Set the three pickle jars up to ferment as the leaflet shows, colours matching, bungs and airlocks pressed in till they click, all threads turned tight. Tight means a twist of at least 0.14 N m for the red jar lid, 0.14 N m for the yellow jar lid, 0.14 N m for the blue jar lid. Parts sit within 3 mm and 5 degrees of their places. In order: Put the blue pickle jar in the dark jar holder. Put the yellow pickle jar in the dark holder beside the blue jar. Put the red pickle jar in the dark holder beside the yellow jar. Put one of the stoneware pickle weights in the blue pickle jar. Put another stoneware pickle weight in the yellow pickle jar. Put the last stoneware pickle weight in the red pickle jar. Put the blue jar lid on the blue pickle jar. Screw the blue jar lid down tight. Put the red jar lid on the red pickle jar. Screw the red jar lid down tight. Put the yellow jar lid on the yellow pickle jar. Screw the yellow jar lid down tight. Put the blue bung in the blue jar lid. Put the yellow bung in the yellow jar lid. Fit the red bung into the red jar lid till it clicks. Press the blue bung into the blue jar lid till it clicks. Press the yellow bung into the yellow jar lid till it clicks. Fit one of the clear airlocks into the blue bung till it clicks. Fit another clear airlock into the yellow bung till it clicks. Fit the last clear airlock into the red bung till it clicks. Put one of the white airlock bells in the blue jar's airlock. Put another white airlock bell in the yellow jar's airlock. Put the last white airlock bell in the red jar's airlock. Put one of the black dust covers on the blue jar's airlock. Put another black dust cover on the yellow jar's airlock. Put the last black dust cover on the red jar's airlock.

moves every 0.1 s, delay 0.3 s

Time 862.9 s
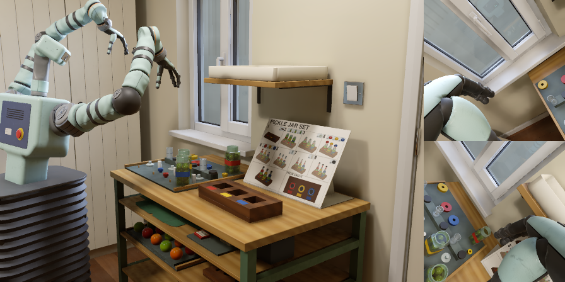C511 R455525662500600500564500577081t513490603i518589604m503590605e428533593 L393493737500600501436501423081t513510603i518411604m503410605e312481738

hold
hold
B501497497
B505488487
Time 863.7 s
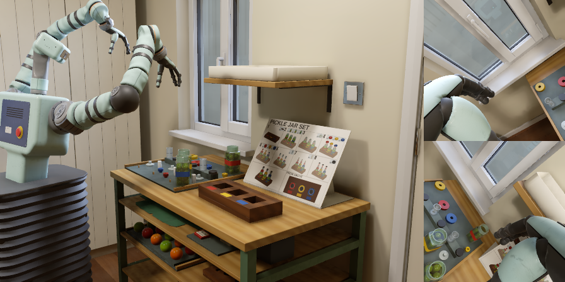C511 R456524658501600500566500575081t513490603i518589604m503590605e429532590 L397493735501600499434500425081t513510603i518411604m503410605e316479737

R496497498 B513461461
B508474474
B504490489
hold
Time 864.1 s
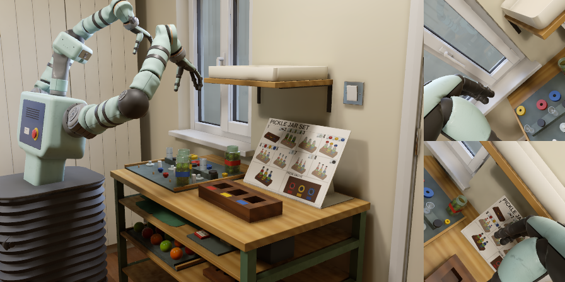C511 R478527629499600500575501566081t513490603i518589604m503590605e437532568 L430494713499600500424500434081t513510603i518411604m503410605e344479729

hold
hold
hold
hold
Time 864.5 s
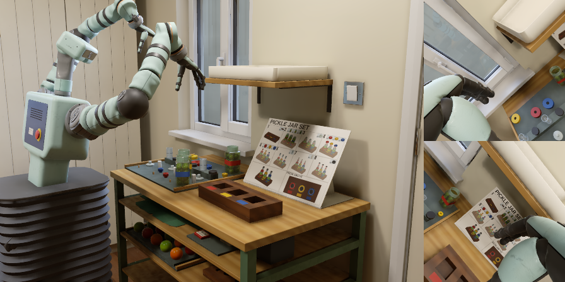C511 R477525624501600499578500563081t513490603i518589604m503590605e439532561 L432493709501600500422500437081t513510603i518411604m503410605e352479727

L499498498
hold
hold
hold
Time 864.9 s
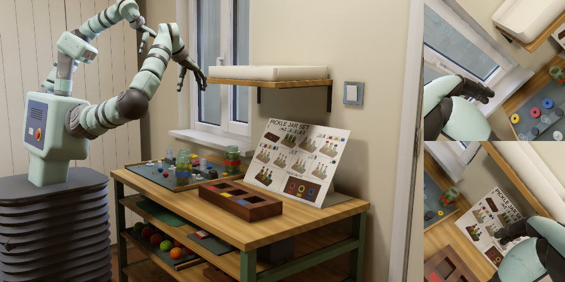C511 R479526623500600500578500563081t513490603i518589604m503590605e439532560 L434493708500600500422500437081t513510603i518411604m503410605e354479725

hold
R501500499
R501499502501499498500
R501499506501498496500
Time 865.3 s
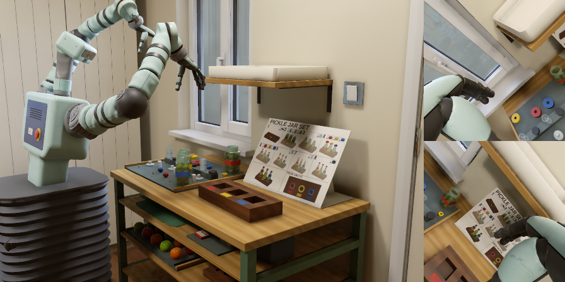C511 R478525624500600500577500563081t513490603i518589604m503590605e439532561 L433493709500600500422500437081t513510603i518411604m503410605e353479726

R502499510501497494500
R504499514501496492500
R507499516502494490500
R510499519503493487500e504505502
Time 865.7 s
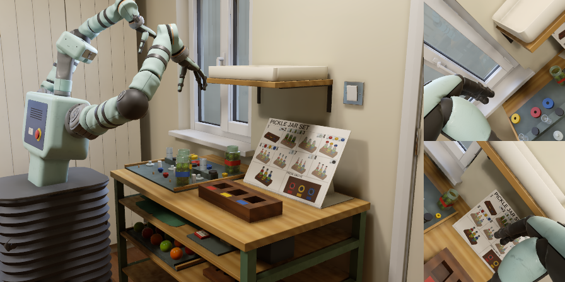C511 R480526625504600501576497565081t513490603i518589604m503590605e439532560 L433493708500600500422500437081t513510603i518411604m503410605e353479725

R511498522502491484500e506506503
R511496525502489481500e505505503
R511493529502487477500e504505502
R510491532501486472500e506507503
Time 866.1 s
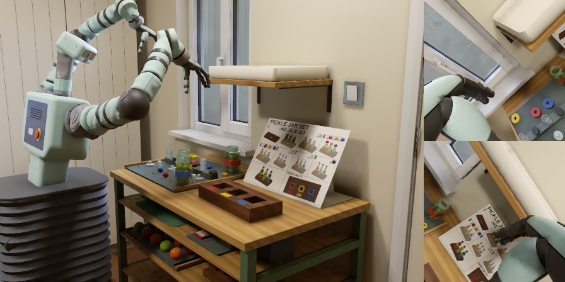C511 R485526633521598504568482571081t513490603i518589604m503590605e440533561 L433493709500600500422500437081t513510603i518411604m503410605e353479725

R508489533501484467500e506510502
R506489533500482463500e506514501 L498499500
R503492530499483461500e507520501
R501497524498485461500e508530500
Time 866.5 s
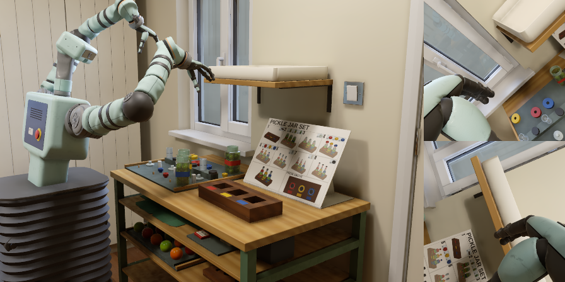C511 R492523647554583512541461583081t513490603i518589604m503590605e443535563 L433493709500600500422500437081t513510603i518411604m503410605e353479725

R500504518498488462500
R497507514500491463500
R492504514501493463500
R483496521501492462500
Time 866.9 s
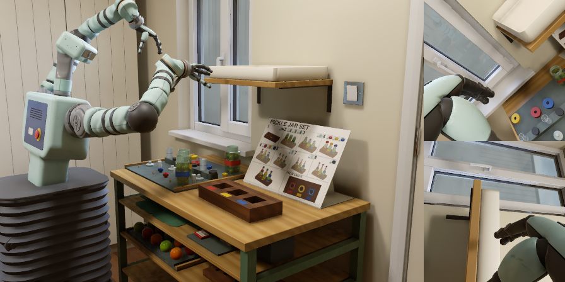C511 R495520659587542527494454589081t513489603i518589604m503590605e445543563 L433493709500600500422500437081t513510603i518411604m503410605e353479725

R470488532499488458500e512525516
R455483542497484452500e516512522
R441484548495481448500e519501525
R431493548493479446500e520492527
